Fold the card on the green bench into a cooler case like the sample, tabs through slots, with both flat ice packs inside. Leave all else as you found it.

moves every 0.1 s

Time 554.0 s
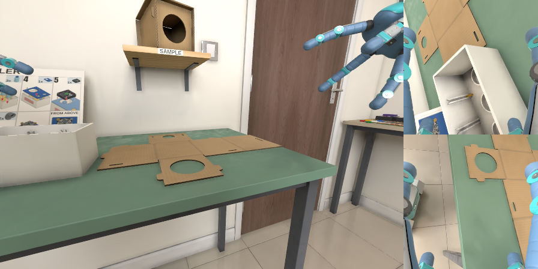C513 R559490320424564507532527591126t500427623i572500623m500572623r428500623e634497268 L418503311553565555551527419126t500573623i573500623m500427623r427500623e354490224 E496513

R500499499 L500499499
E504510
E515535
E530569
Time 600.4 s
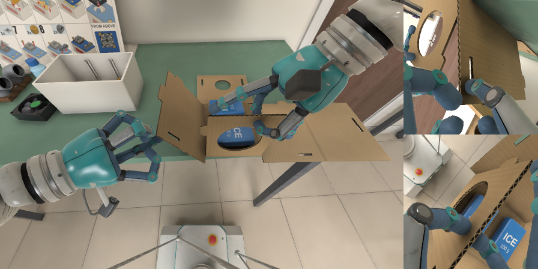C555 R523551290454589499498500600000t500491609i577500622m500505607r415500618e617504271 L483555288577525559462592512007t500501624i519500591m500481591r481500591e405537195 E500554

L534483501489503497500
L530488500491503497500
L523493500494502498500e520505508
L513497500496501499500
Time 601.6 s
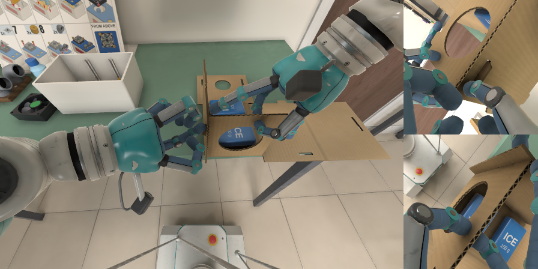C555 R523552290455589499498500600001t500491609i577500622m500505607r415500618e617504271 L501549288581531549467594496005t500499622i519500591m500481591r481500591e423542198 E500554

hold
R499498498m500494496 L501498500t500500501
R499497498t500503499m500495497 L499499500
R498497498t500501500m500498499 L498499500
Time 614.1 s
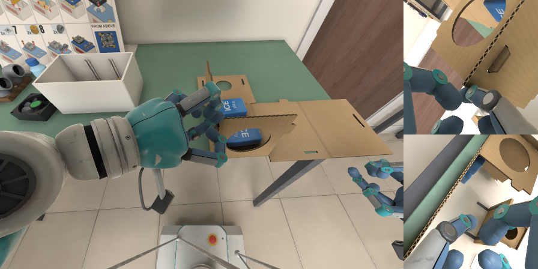C555 R575573278424509565504402517006t500500623i519500591m500519591r481500591e629514196 L507544289579530553468594495000t500492619i519500591m500481591r481500591e433542196 E500554

R508518497502516505500
R505520500502516505500 Lt500509505
R503521501501515505500 Lt500510506
R502519501501514504500 Lt500511507
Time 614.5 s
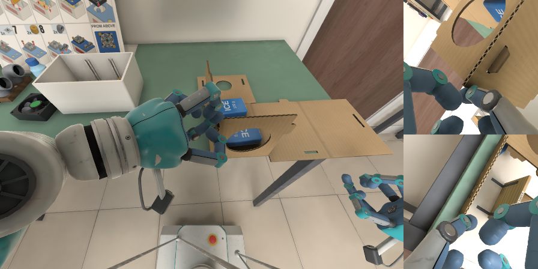C555 R577582278441502581515402513006t500500623i519500591m500519591r481500591e617524190 L507544289579530553467594495000t500492618i519500591m500481591r481500591e433542196 E500554

R502514501501511502500 Lt500513507
R501508501500507502500 Lt500514508
R501503501500503501500 Lt500515508
R500501500 L501504500t500516508
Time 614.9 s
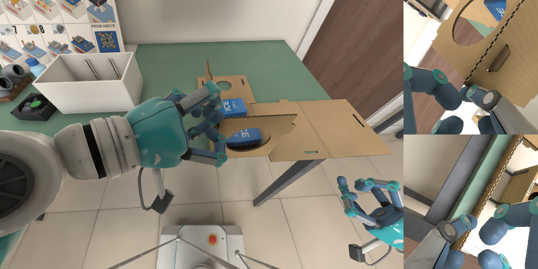C555 R578585278449500586518402511006t500500623i519500591m500519591r481500591e610528188 L507543289579530554468595495000t500494620i519500591m500481591r481500591e433542196 E500554

Lt500517508
Lt500518509
Lt500519509
Lt500520509
R501499502 Lt500520509
Lt500521509
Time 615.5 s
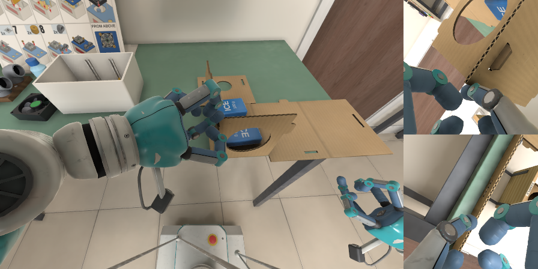C555 R578585278448500586518402511006t500500623i519500591m500519591r481500591e610528189 L507543289579529554468595495001t500495621i519500591m500481591r481500591e433542196 E500554

Lt500522509
R500499501 Lt500523509
Lt500524510
Lt500525510
R498499505 Lt500525510
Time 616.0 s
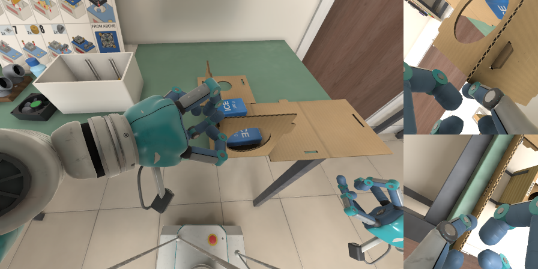C555 R578585279448500586517402511006t500500623i519500591m500519591r481500591e610528189 L507542289579529554468595496003t500497622i519500591m500481591r481500591e433542196 E500554

R495499514 Lt500526509
R492498523 Lt500526509
R490498528
R491494525 Lt500527510
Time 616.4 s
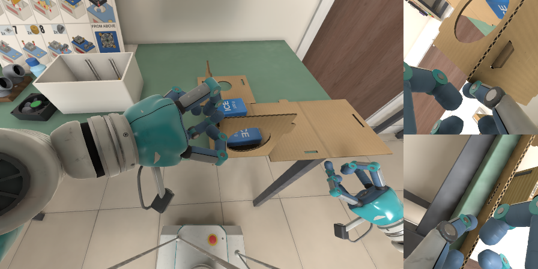C555 R575585287448500586518402511006t500500623i519500591m500519591r481500591e609531194 L507542289579529554468595496004t500498622i519500591m500481591r481500591e434542196 E500554

R495489515500499499500
R498483507502498498500
R499479503503498496500 Lt500527510
R497475502503497494500 Lt500528509
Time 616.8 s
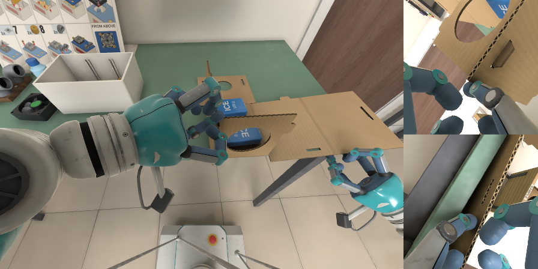C555 R573578291446500584514401508007t500499624i519500591m500519591r481500591e612529195 L507542289579529554468595496005t500499623i519500591m500481591r481500591e434542196 E500554

R494471501504496494500t500501499 Lt500528509
R493472500505496494500
R492478500504497494500t500502499
R493485500502498496500t500503499 Lt500529510
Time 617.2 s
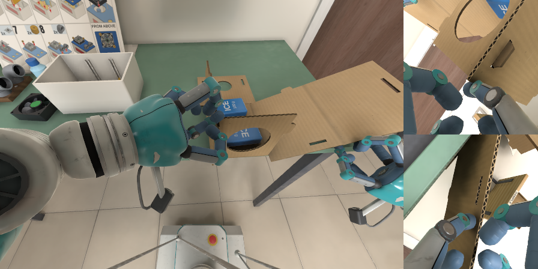C555 R570567291442500581504400503007t500498624i519500591m500519591r481500591e617525191 L507542289579529554468595496005t500499622i519500591m500481591r481500591e433542196 E500554

hold
hold
Rt500503498 Lt500529509
hold
R498496501501499499500 Lt500530508
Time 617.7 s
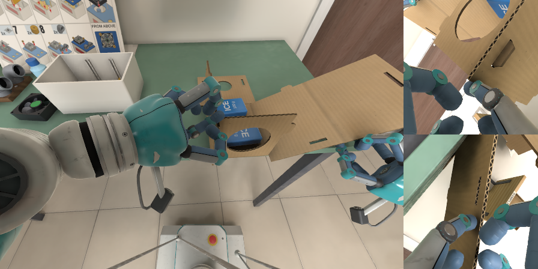C555 R569565291441500581502400502006t500500623i519500591m500519591r481500591e617524191 L507542289579529554468595496005t500499623i519500591m500481591r481500591e434542196 E500554

R495491501502497498500
R490485501503494495500
R485480501504492493500 Lt500529509
R481479500504491492500
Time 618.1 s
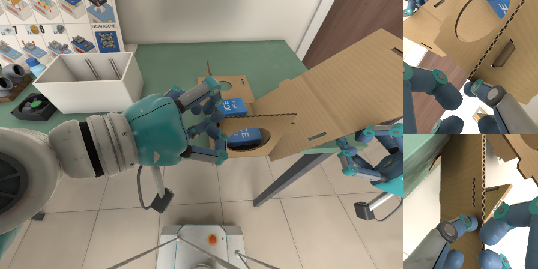C555 R564558291434502575494400497005t500501623i519500591m500519591r481500591e621522193 L507542289579529554468595496005t500499622i519500591m500481591r481500591e433542196 E500554

R478480500504491491500
R477482500503490491500
R475483501501488491500
R476487501499488492500
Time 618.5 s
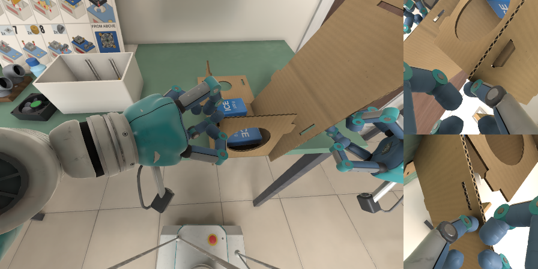C555 R553551290423509563481402491004t500501622i519500591m500519591r481500591e629516200 L507542289579529554468595496005t500499622i519500591m500481591r481500591e434542196 E500554

R480491501499490493500t500500501
R485494501499492494500 Lt500529510
R488496500499494496500t500499501
R490497501499496497500
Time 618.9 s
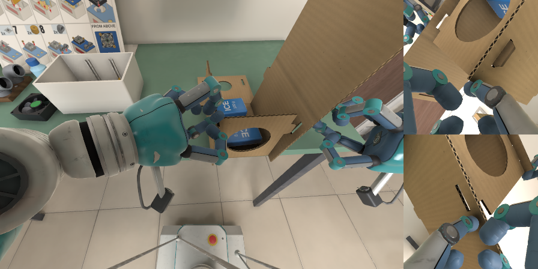C555 R546549290418516555475404490004t500502623i519500591m500519591r481500591e634512211 L507542289579529554468595496006t500500623i519500591m500481591r481500591e434542196 E500554

R491498501499496497500 Lt500529510
R494498501499497497500t500498500 Lt500530510
R497499501
hold
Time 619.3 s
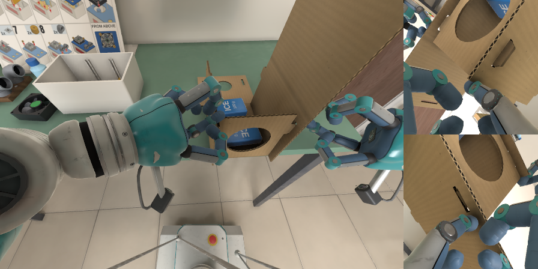C555 R544549290417519552472404490005t500500622i519500591m500519591r481500591e636510216 L507542289579529554468595496006t500500625i519500591m500481591r481500591e434542196 E500554

Rt500498501 Lt500529508
hold
R498499501500499500500
R494499501500497498500
R492499501500497498500t500499501
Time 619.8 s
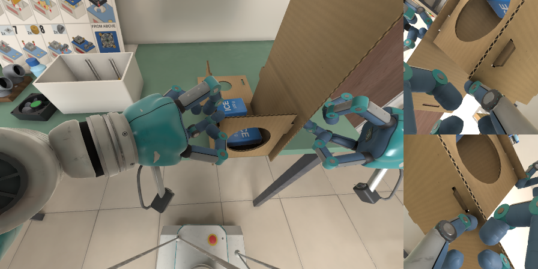C555 R543549290416520550471405489006t500500623i519500591m500519591r481500591e636509218 L507542289579529554468595496006t500500625i519500591m500481591r481500591e434542196 E500554

R493500501 Lt500528507
R495500500 Lt500527507
R496499500
R497499500500499500500 Lt500527508
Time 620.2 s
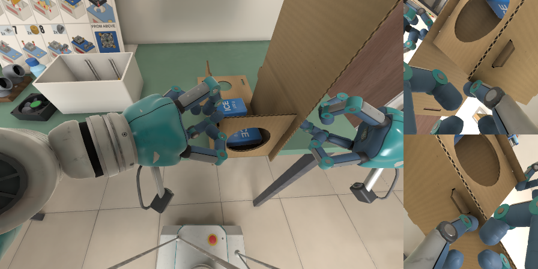C555 R541549290416521550470405489005t500501623i519500591m500519591r481500591e636510219 L507542289579529554468595496005t500499622i519500591m500481591r481500591e433542196 E500554

R500499500t500498502
R501499501
Rt500498502 Lt500526509
hold
Rt500497501
Rt500498500 Lt500526510
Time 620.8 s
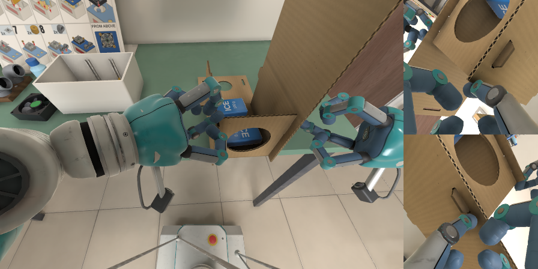C555 R542549290415521549471405489007t500499624i519500591m500519591r481500591e637509219 L507542289579529554468595496005t500499621i519500591m500481591r481500591e434542196 E500554

L500505500
L499497500
R503498500500501501500t500501500 L494496499t500526509
R507495500499502502500t500502499 L486501497t500524507e485500498
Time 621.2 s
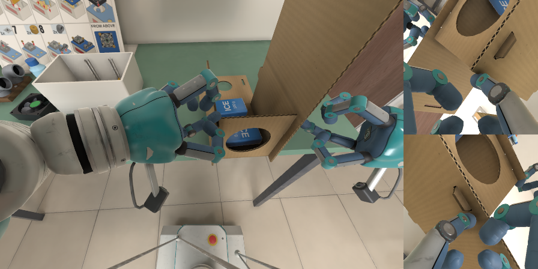C555 R543548290415520550472405489007t500498624i519500591m500519591r481500591e636509218 L505540288579530553468594495016t500510627i519500591m500481591r481500591e434541196 E500554

R507487501497499502500 L485510495t500517505e479499497
R504473505495493502500 L492522495t500515504e484498496
R502463510493489502500 L500527497t500515504e491499497
R501459512492487502500 L505524499t500519507e497500499
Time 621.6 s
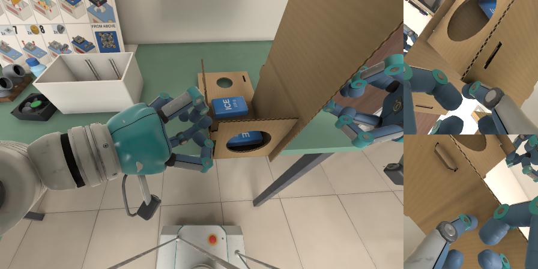C555 R544536292410521538475403494006t500500623i519500591m500519591r481500591e642498227 L503544287579528554469595496001t500495619i519500591m500481591r481500591e428541195 E500554

R500457511492485502500 L505519500t500524510e501500501
R500456511492485502500 L504514500t500527512e502500501
R495460510492487501500 Lt500533514e501500501
R487467508493490498500 Lt500535515
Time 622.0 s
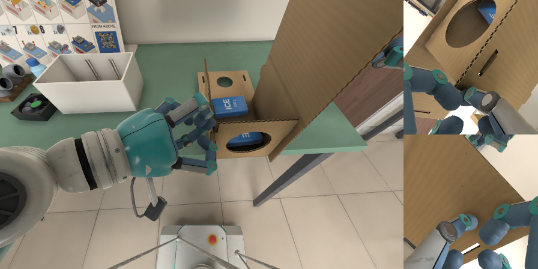C555 R542519295404523516477403502006t500500623i519500591m500519591r481500591e645479243 L504546287579528554469595496000t500490617i519500591m500481591r481500591e428541195 E500554

R478479504495494493500 Lt500536515
R471493501497499488500 Lt500538515
R469501500498501486500 Lt500540515
R472505500498502487500 Lt500540515
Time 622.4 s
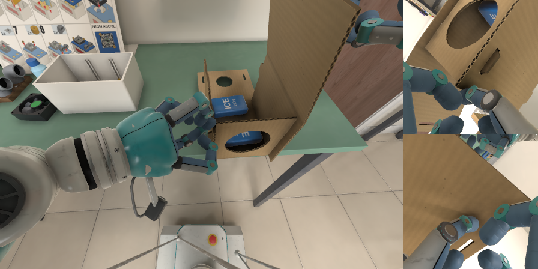C555 R531517295409539513461408505004t500502622i519500591m500519591r481500591e640467258 L504546287579528554469595496000t500491617i519500591m500481591r481500591e428541195 E500554

R475506500498502488500 Lt500540515
R476509499498502488500t500497502 Lt500538515
R475513499497503487500
R475517500497503485500t500497502 Lt500539515
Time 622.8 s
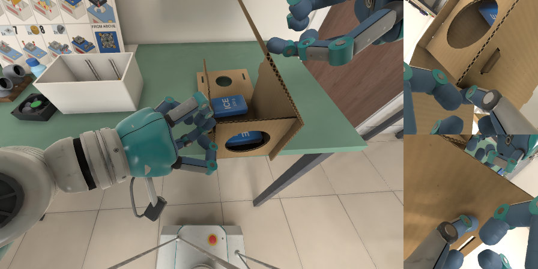C555 R520522295418556515445417510005t500501623i519500591m500519591r481500591e624450277 L504545287579528554469595496000t500492618i519500591m500481591r481500591e428541195 E500554

R476521500497503483500
R479523500497503484500 Lt500542515
R483523499497502485500t500497501 L499513500t500543515
R487520500497502488500 L498513500t500544514
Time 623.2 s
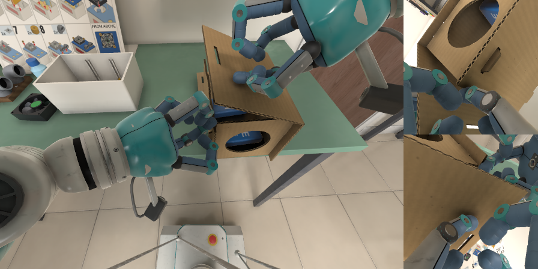C555 R513532294434574515428433516005t500501623i519500591m500519591r481500591e597437292 L504545287580528554470595496000t500492619i519500591m500481591r481500591e428541195 E500554

R491515500498502491500 Lt500544514
R495510500498501494500t500496502 L499514500498501503500
hold
R499501501t500497502
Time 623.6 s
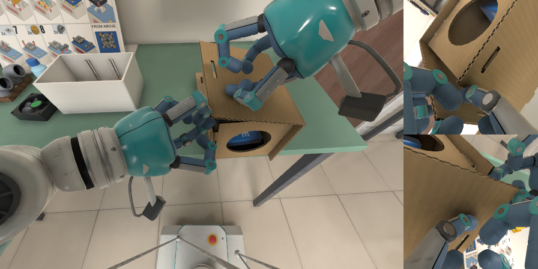C555 R512536294440579514423438518006t500500623i519500591m500519591r481500591e585435295 L504545287580527554470595496000t500493619i519500591m500481590r481500591e428541195 E500554

hold
Rt500497502 L500514500
hold
L500513501499500502500
